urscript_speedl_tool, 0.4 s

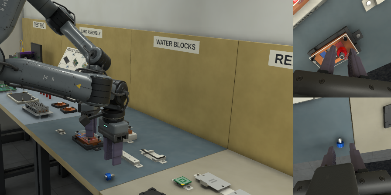R -88 431 926, 0 100 0, 60 0 -80, 34. L -197 449 1192, 0 100 0, -12 0 -99, 30. Base. Camera 505, 1 25 97, 100 -3 0

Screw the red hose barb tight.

speedl(in_tool([0.000, 0.000, 0.000, 0.00, 0.00, 0.00]), a=5) # right
rq_move(162) # right
speedl(in_tool([0.000, -0.001, 0.000, 0.00, 0.00, -2.24]), a=5) # left
rq_move(174) # left
set_base([0.000, 0.000, 0.000])
